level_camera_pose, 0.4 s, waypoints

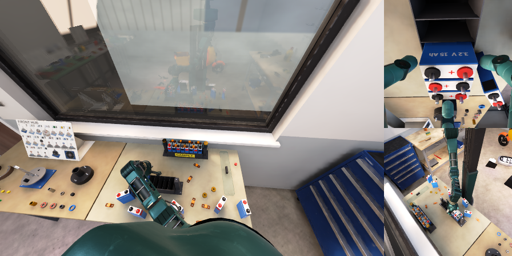R -307 762 322, -34 94 2, -56 -18 -81, 92, tips 0 -55 152, 50 29 152, -43 25 153. Base. Head 34 46. Camera 1731, 0 72 70, 100 0 0
R423690330466594502444482419092t500500500i500500500m500500500 B500500500 E500500

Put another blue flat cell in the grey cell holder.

R423690330466594502444482419090t500502500i497498500m498502500
